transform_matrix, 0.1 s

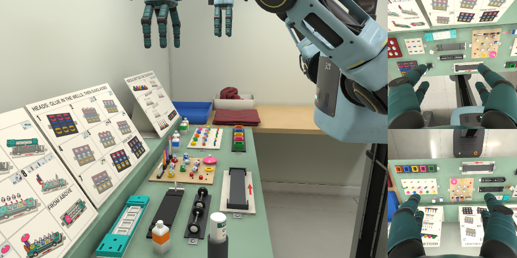R 412 -237 498, 0 0 -100, 0 100 0, 112, tips 19 -66 131, 19 66 131, -19 66 131, -19 -66 131. L 534 121 462, 0 0 -100, -6 -100 0, 92, tips 19 53 131, 19 -54 131, -19 -54 131, -19 54 131. Base. Camera 345 814 450, 16 -95 -28, -99 -16 -1
right matrix: -1.000 0.000 -0.002 0.412 0.000 1.000 0.003 -0.237 0.002 0.003 -1.000 0.498; gripper: 0.112; thumb: 0.019 -0.066 0.131; index: 0.019 0.066 0.131; middle: -0.019 0.066 0.131; ring: -0.019 -0.066 0.131
left matrix: 0.998 -0.065 -0.004 0.534 -0.065 -0.998 0.000 0.121 -0.004 0.000 -1.000 0.462; gripper: 0.092; thumb: 0.019 0.053 0.131; index: 0.019 -0.054 0.131; middle: -0.019 -0.054 0.131; ring: -0.019 0.054 0.131
base: 0.000 0.000 0.000

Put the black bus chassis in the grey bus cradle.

right matrix: -1.000 0.000 -0.002 0.412 0.000 1.000 0.001 -0.236 0.002 0.001 -1.000 0.498
left matrix: 0.975 -0.220 0.003 0.534 -0.220 -0.975 -0.001 0.126 0.003 0.000 -1.000 0.423; gripper: 0.071; thumb: 0.019 0.042 0.131; index: 0.019 -0.043 0.131; middle: -0.019 -0.043 0.131; ring: -0.019 0.043 0.131
